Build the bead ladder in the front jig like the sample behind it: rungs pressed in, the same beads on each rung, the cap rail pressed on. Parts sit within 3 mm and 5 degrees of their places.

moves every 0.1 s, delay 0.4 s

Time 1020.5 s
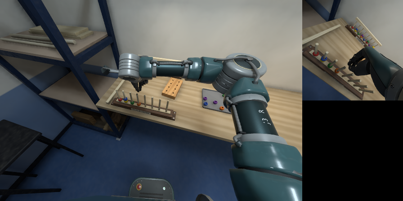C550 R481595351500600500514500599000t515541624i524551625m506550625r490541561l479540554e559545311

R555500507500505500500r500500502l500500502
R555500507500505500500i500501500r500500502
R555501507500505499500e534502473
R554504507500505499500r500499501l501499501e532502472
R553508507500505500500r500499501e528506473
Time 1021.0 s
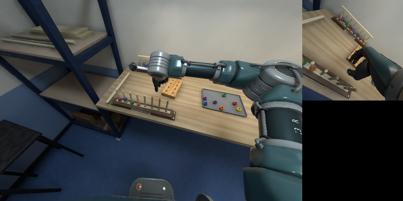C550 R508595355500600500523500597025t515527624i524567625m506567625r490541563l478540557e580546302

R553513507500505500500e525510474
R552518506500505500500e523511474
R551521506500505500500e519510476
R550524506500505500500
R548525506500505500500
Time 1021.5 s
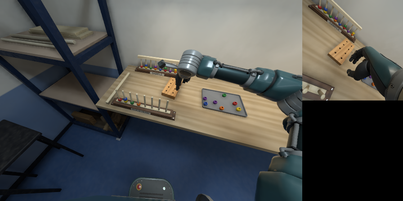C550 R537597359500600500531500595026t515526624i524568625m506568625r490540566l479540559e598548287

R547526506500505499500
R547527506500505499500
R546525506501505500500e507506488
R542523505501505500500
R531517503
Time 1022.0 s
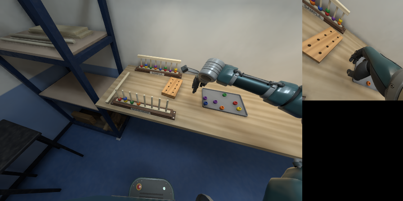C550 R564608362499600500540501592026t515526624i524568625m506568625r490540566l479539559e607553275

R521512502500502500500
R510505501
hold
hold
hold
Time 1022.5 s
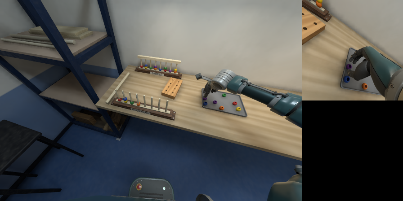C550 R587621365500600500547500588026t515526624i524568625m506568625r490540566l479539559e610558269

hold
R498502499
R498504499
R498508499
R499511499
R500513498500501499500
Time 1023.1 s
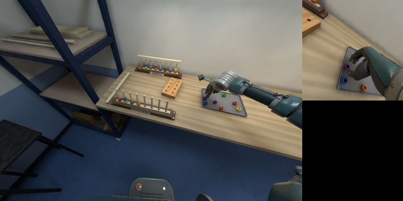C550 R590623365500600500548500588026t515526624i524568625m506568625r490540566l479539559e611558268

R501512498
R500509499
R499505499t500502500i500497500m500497500
R499502499t500504500i500495500m500495500
Ri500495500m500495500
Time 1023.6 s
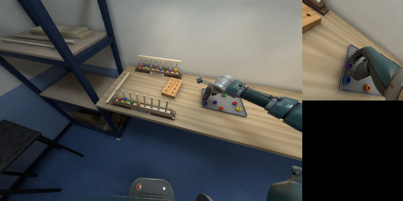C550 R590629365500600500549500587026t515526624i524568625m506568625r490540566l479539559e610560269

Rt500503500i500495500m500495500
Rt500503500i500495500m500495500
Rt500498500i500499500m500495500
Rt500501500i499498500m500499500
R499498499t500507499i499496499m500498499r500500499
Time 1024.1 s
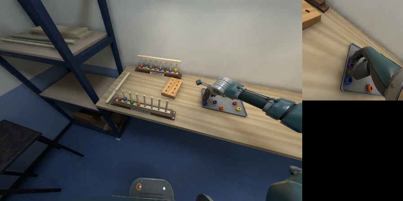C550 R590631365500600500549500587018t515529624i524563626m506562625r490540566l479539559e610561269

R499489499t501512497i499494498m500497498r500500497l500500497
R496479499
R483473497501498500500t501511497i499493498m500495498r500500497l501500497
R468473494500496500500r500500497l501501498e499490503
R457471493500495500500r500500497l501501498e496489508
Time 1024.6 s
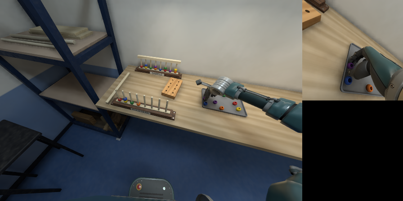C550 R590630365500600500549500587016t515529624i524561626m506559626r490540566l479539559e610561269

R453469493500495500500r500500497l500500498e494490512
R451469492500495500500r500500497l500500498e492489513
R451468492500496500500e490490516
R451468493500495500500r500501498l500501498e488489518
R451469493499495500500
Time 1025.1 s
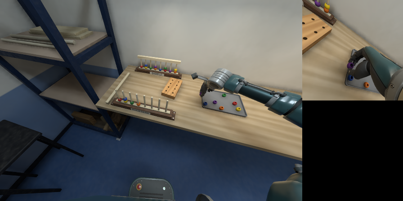C550 R577617363500600501544499590014t515530624i524561626m506559625r490540561l479540555e610557270

R450472492499495500500
R448476492500495500500t502510498r499501499l500501499
R446481492500495500500e477488525
R444486492500495500500
R443493491500495500500t502511497r500501499
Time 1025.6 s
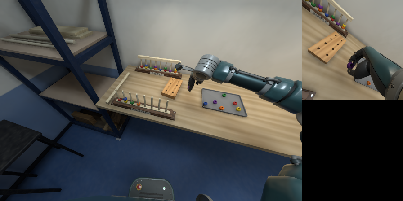C550 R552600360500600500536500593014t515530624i524561626m506559625r490541557l479541552e604551279

R442499491500495500500
R442501491500495500500e464497527
R442502492500495500500e463496525
R442502491500495500500e459499524
R443503491500495500500e457501522
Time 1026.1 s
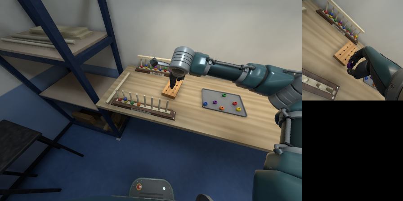C550 R523593357500600500527500596014t515530624i524561626m506558625r490542556l478542551e591546293

R446502492500495500500e459499518
R450501492500495500500
R461501493
R473501495501498501500
R487500498
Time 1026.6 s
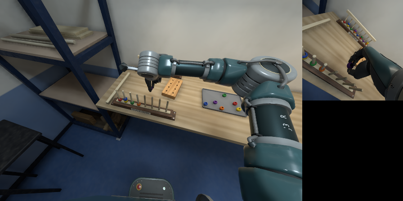C550 R493594353500600500518500598014t516530624i524561626m506558625r490542556l478542551e571545306

R496500499
hold
hold
R496505496
R493510493
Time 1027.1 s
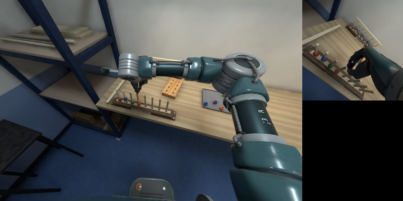C550 R479595351500600500514500599014t516530624i524561626m506558625r490542556l478542551e557545311

R494512494
R497512497500500499500t501511497i498492498m500497499r500501500
R499516499
R499518500t501508498i499494498m500498499e499508501
R499512500t500503499i500498499m500499499e501503500
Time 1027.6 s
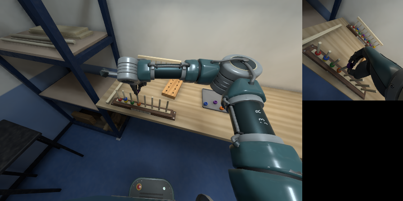C550 R477598350500600500514500599014t516530624i524561626m506558625r490542556l478542551e556546312

R499504499t500499500i500501500m500500499r500499500e501501500
Rt500499500i500501500m500501500
Rt500498500i500502500m500502500
Rt500498500i500503500m500503500
R499500499t500495500i500507500m500507500r500500501l500499501
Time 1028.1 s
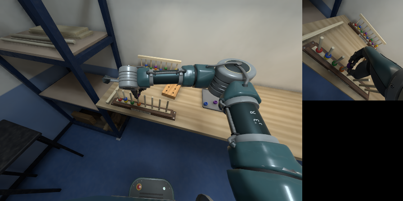C550 R477604350500600500514500599015t515530624i524561626m506559625r490543556l478542551e555549312

Rt500497500i500505499m500507500r500500503
Rt500499500r500499504l501498505
Ri499500500r500498507l500499503
R499497499t500501500r500499505l501499505
R499480499r500500504l500499504
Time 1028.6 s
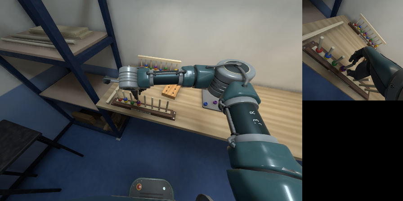C550 R477605350500600500514500599026t515525625i524567626m507565625r490542557l478541551e555550312

R503465499r500500502l501499504
R521471499500502500500r500500502l500500502
R541489500500504500500e537493488
R552499502500505500500
R554500502499504500500
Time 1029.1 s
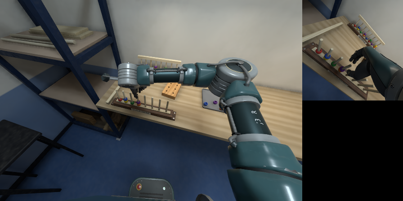C550 R477600349500600500514500599027t515526624i523568626m507568625r490540565l478539558e555548312

R553500502499504500500
R553500501500505500500e543502476
R552500501500505500500e540501474
R552501502500505500500e538502472
R553504502500505499500
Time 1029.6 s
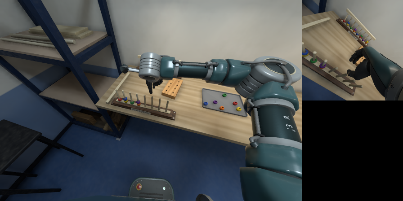C550 R503594350500600500521500598027t515526624i523568626m507568625r490540566l478539559e577545303

R552506502500504499500
R551510501500504500500
R551514502500505500500
R550518502500505500500e525509469
R548521502500505500500e521508471
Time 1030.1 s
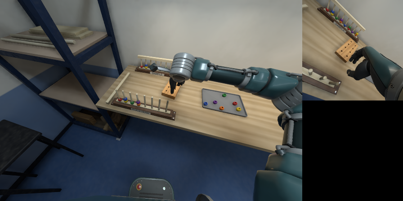C550 R528596351500600500529500596027t515526624i523568626m507568625r490540566l478539559e593546292

R546524501500505500500e518508472
R546526501500505499500
R546525502500504499500
R545525501500504500500
R543525501501505500500
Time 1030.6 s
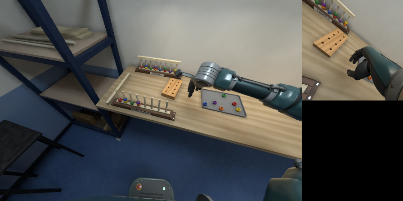C550 R555606352499600500537500593027t515526624i523568626m507568625r490540566l478539559e607552276

R539522501501504500500
R529516501500503500500
R519510500500502500500e502501494
R508505500e501497498
R502501499e500499499
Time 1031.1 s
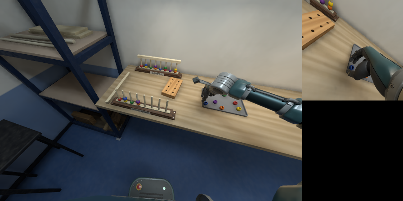C550 R579618353500600500544500590027t515526624i523568626m507568625r490540566l478539559e613556264

Re500501500
R499499499
hold
hold
hold
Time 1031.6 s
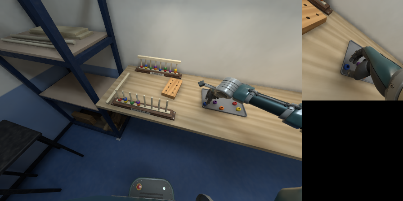C550 R587623353500600500546500589027t515526624i523568626m507568625r490540566l478539559e614558260

R499506499
R499513499
R500517500
R500515501
R499510501
R499505500t500503500i500496499m500498500
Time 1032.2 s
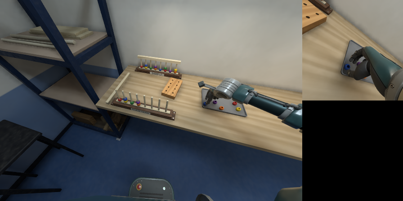C550 R587625354500600500546500589027t515526624i523568626m507568625r490540566l478539559e614558260

R499502499t500505500i500493499m500495500
Rt500505500i500494500
Rt500505500i500496500m500495500
Rt500499500i500501500m500495500
Rt500499500i500501500m500495500
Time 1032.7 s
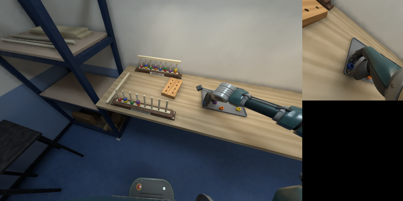C550 R587631354500600500546500589024t515527624i523566625m507567625r490540566l478539559e614560262

Rt500505498i500497499m500499499
R499498499t501512497i500494499m500499499r500500497l501500498
R499489499t501509498i500496499m500501499
R496478499t501509498i499495499m500498499r500500497l501500497
R484472498500499499500t501509498i498493498m499497499r500500497
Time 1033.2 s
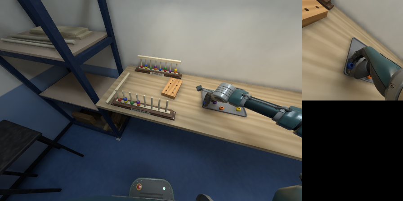C550 R587631354500600500546500589018t515529625i524563625m507560625r490540566l478539559e614560262

R470472496500497499500m499496499r500500497l500500498
R459469496500495500500r500500497l500500498
R455467496500495500500t502510498r500500497l500501498e494489515
R454465496500495500500t502510497l500501498e491487517
R454466495500495500500t502511497i499492498r500501497l500501498e490487519
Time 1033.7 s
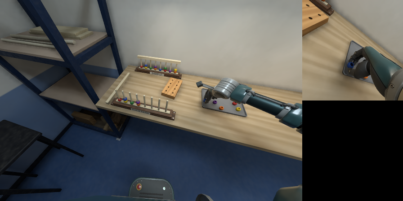C550 R583622354500600500545500589014t514532624i524563626m506561625r490540562l479539556e614559262

R453467495500495500500l500501498
R452468495500494500500m500497498l500501498
R450472495500494500500t502512496i498491497r499501499
R448478495499495500500l500501499e480488528
R446485495500495500500r499501499e474488531
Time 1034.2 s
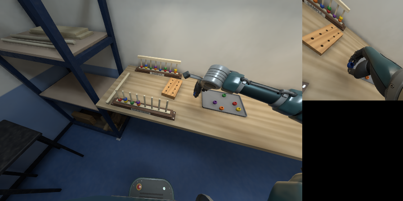C550 R560605352500600500537500593014t515532624i524563626m506560625r490541558l479540553e610553270

R444492495500495500500r500502499e470490532
R443498494500494500500
R443500495500494500500t502513496m500497499r500501500
R443502495500495500500i499490497
R443502495500495500500e460498528
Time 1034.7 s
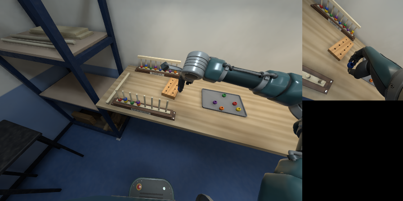C550 R530594350500600500527500596014t515532624i524563626m506560624r490542556l478542551e597546288

R446502495500495500500e461497524
R451502495500495500500e463498520
R462502496
R474501497501498500500
R487500498
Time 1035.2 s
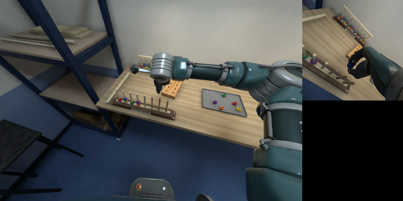C550 R504594349500600500518500598013t514533624i524562626m506560624r490543556l478542551e581545301

R495500498500499501500
hold
R499500499500500500500
R498500498
R495505496
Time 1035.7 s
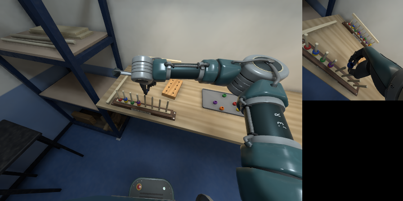C550 R489595348500600500514500599013t514533624i525562626m506560624r490543556l478542551e567545308

R493510493
R494512494
R497512497t503513496i497489496
R500515499
R500518500t502510497i498492497m500498499
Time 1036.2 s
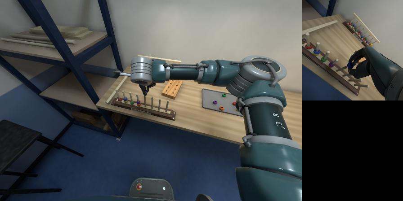C550 R488597347500600500514500599013t514533624i525562626m506560624r490543556l478542551e567545308

R499513500t501503499i500497499m500499500
Rt500499500i501500500m500501500
Rt500499500i501501500m500502500
Rt500499500i500502500m500503500
Rt500498500i500503500m500503500
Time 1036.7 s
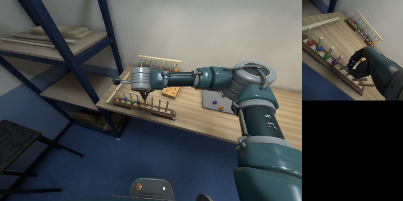C550 R488605346500600500514500599014t515532624i524563625m506560624r490543556l478542551e566550309

Rt500496500i500505500m500504500r500499501l500499501
Ri500503500m500504501r500500503
Rr500499504l501498505
Ri499500500r500497505l501499503
R499496499t501499500r500498506l501499506
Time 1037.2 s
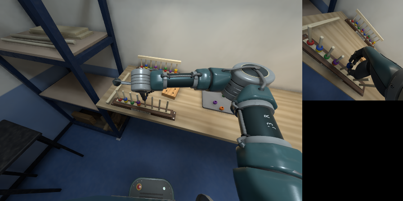C550 R488605346500600500514500599020t514529624i525566626m506564624r490543556l478542551e566551309

R499480498m501501500e500487499
R503465499l500499504e505479496
R521471500500502500500r500500502e519484490
R542489501500504500500e536496483
R554499502500505500500
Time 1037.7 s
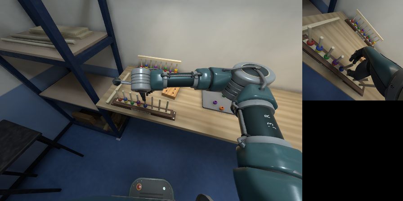C550 R488604346500600500514500599026t515526624i524568626m506567625r490540563l479540557e566550309

R555500502500505500500
R553500502500506500500
R552500502500506499500e538503471
R553500502500505499500e536501468
R554499502500505500500
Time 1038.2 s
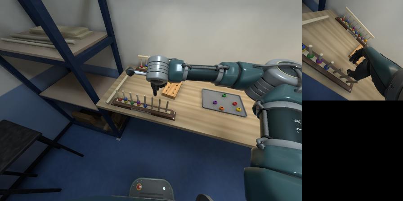C550 R505595347500600500519500598027t515526624i524568626m507568625r490540566l478539560e578545302

R554499502500505500500
R554500502500506500500
R553500503500506499500
R553501503500506499500e522504467
R553503502500505500500e519503467
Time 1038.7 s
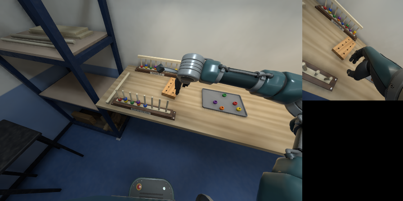C550 R534594348500600500529500596027t515526624i524568626m507568625r490540566l478539560e598546286

R553506502500505500500e517505468
R553510502500506500500e514507471
R552513503500506500500
R551516502500505500500
R550518502500505499500
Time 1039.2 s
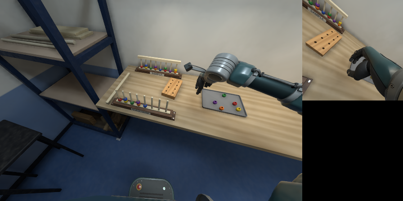C550 R566596350500600500539500592027t515526624i524568626m507568625r490540566l478539560e612550266

R550519502500506499500
R549520503501506500500
R549521502501505500500
R549520502500505500500
R549520502500506500500e502502496
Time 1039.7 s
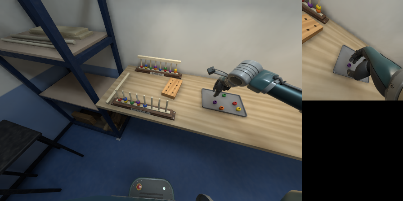C550 R591604351500600500547500588027t515526624i524568626m507568625r490540566l478539560e616553256

R549520502501506499500e501501499
R547518502501505499500
R542517502500504500500
R531513501500504500500
R520508501
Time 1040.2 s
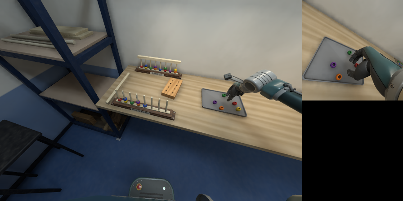C550 R617616352500600500556501583027t515526624i524568626m507568625r490540566l478539560e617556251

R510503500
hold
hold
hold
R498507499
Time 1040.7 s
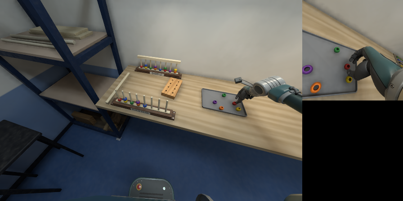C550 R635623353500600500561500579027t515526624i524568626m507568625r490540566l478539560e617557252

R498514499
R498517499
R499515499
R499510498
R498505499t500502500i500496500m500497500
R498502499t500504500i500494500m500495500
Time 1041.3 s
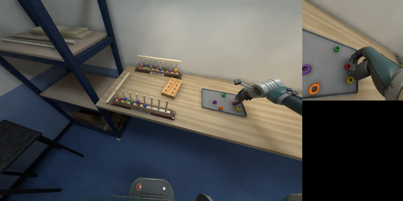C550 R636626353500600500561500579027t515526624i524568626m507568625r490540566l478539560e617558253

Ri500494500m500495500
Rt500504500i500494500m500495500
Rt500503500i500494500m500495500
Rt500499500i500499499m500494500
Rt500505499i499497499m499498499
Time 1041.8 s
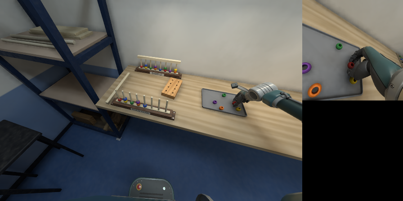C550 R635631353500600500561500579022t515528624i524565626m507565625r490540566l478539560e616560254

R499498499t501511497i499495498m499497498r500500497l501501498
R499489499t501512497
R496479499m500497498r500500497l501501497
R482474497500499500500t501511497i499493498m500496498r500500497
R467475496500497500500l500500498
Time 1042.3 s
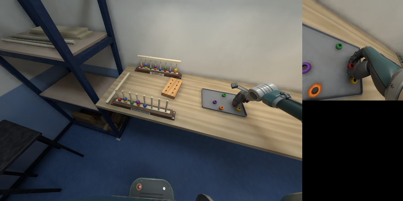C550 R636631353500600500561500579017t515528625i524560625m507560626r490540566l478539560e616560254

R456475495500495500500r500500497l500500498
R451473496500494500500t501511497m500495498l500500498e501493497
R449472495500494500500t501512497r500501497l500501498e501492500
R449472495500494500500t501514496i498492497m500494498l500501498e500494502
R450473495500494500500r500501498l500501498e498496505
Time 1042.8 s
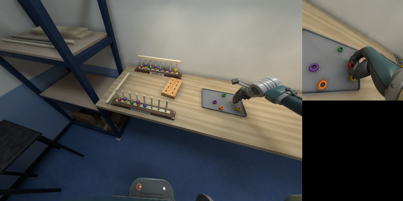C550 R629622352500600500559500580014t515530624i524560626m506560625r490540561l479540556e617558251

R450472495500494500500r500501498l500501498e497495509
R449472495500494500500e496492512
R448473495500494500500r499501499
R447476496500494500500
R446480496499494500500
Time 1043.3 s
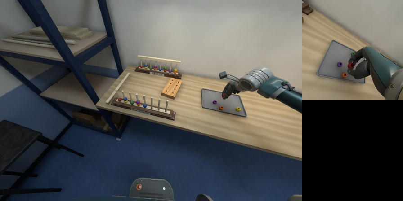C550 R601607351500600501550499587014t515531624i524560625m506560625r490541557l478541552e617554252

R445486495499494500500
R444491495500494500500e488492526
R443495495500494500500
R443498495500494500500
R442501495500494500500
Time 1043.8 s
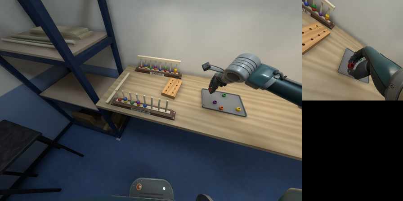C550 R576595349501600500541499591014t515531624i524560625m506560625r490542556l478542551e615551260

R443502495500494500500
R443502494500494501500e476495532
R443501494500494501500e471494533
R442501495500494500500e467494534
R443502495500494500500
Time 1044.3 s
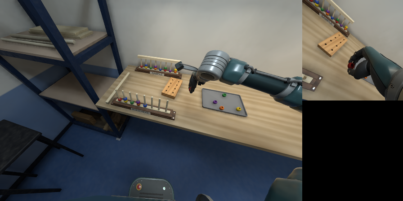C550 R547593348501600500531499595014t515531624i524560625m506560625r489542556l478542551e606547276

R446502495500494500500
R451502495500495500500
R462501496500496500500
R473500497e480497512
R486500498500498501500
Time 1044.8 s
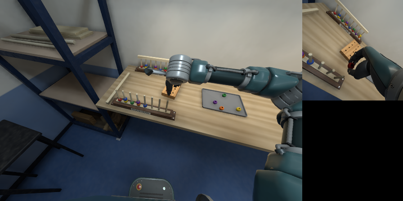C550 R517594346500600500520500598014t515531624i524560625m506560625r489542556l478542551e590545294

hold
hold
hold
R495505497
R491511495
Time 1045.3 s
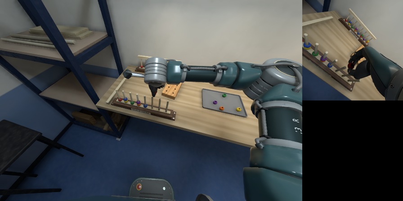C550 R500595344500600500514500599014t515531624i524560625m506560625r489542556l478542551e577545303

R493513496
R497512498501500499500
R499515499
R499518498t502511497i499494498m500496498
R499513499t501504499i500498499m500499499
